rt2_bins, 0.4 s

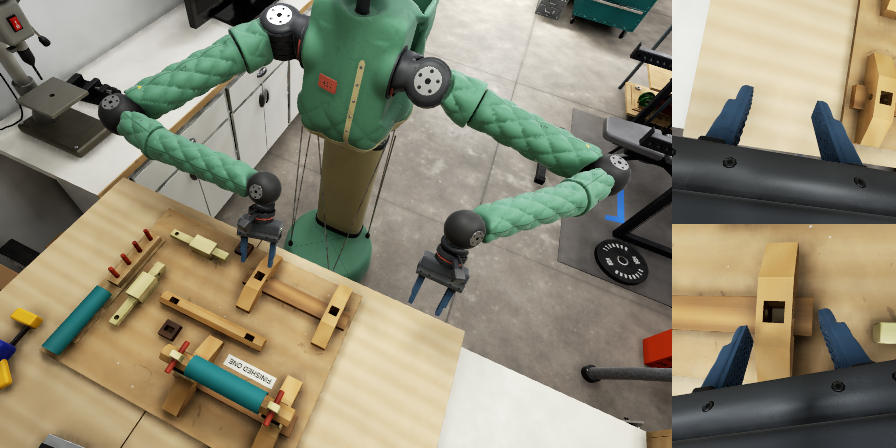R 692 11 98, 55 15 -82, 24 -97 -2, 65. L 653 463 193, 58 -1 -82, -2 -100 0, 58. Base. Camera 1084 326 1018, -54 -15 -83, -41 91 10

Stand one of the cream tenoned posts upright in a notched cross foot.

0 131 93 134 133 121 185 102 125 141 131 128 128 134 121 128 128 128
